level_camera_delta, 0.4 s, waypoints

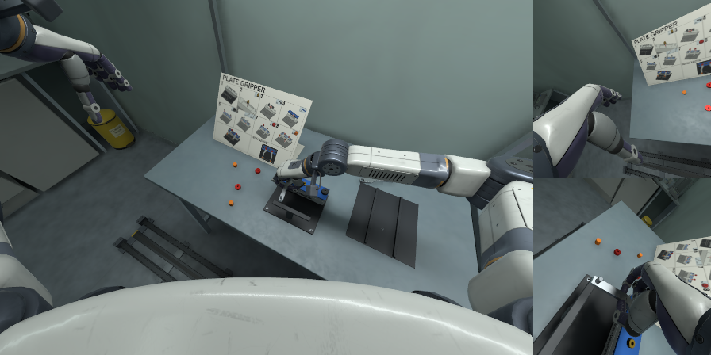R 67 531 331, 0 100 0, -90 0 44, 2, tips 17 34 106, 20 57 108, 6 45 63, -10 43 56, -22 42 51. L -331 214 354, 0 100 0, -1 0 -100, 96, tips 15 12 123, 21 -106 124, 4 -106 125, -13 -107 122, -28 -104 102. Camera 627, 0 82 58, 100 0 0

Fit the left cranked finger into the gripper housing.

R499505502505504502498t501508496i501491495m500499501r500500500l501500500 L500500500
